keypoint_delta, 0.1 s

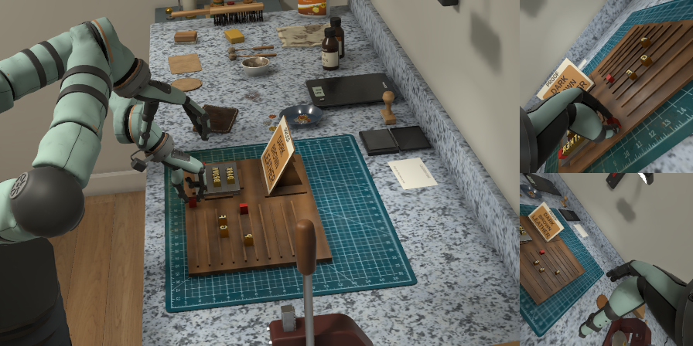R -181 626 1247, 0 100 0, 96 0 27, 81, tips 13 -10 103, 18 89 104, 3 90 105. L -200 913 1537, 0 100 0, -99 0 -14, 4, tips 13 -28 104, 14 -51 105, 5 -36 60. Base. Camera 952, -3 49 87, 100 6 0

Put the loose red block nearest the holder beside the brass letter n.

R500500500500500500500500500 L502483501503501503494501502t501487496i502512496m500500497 B500500500
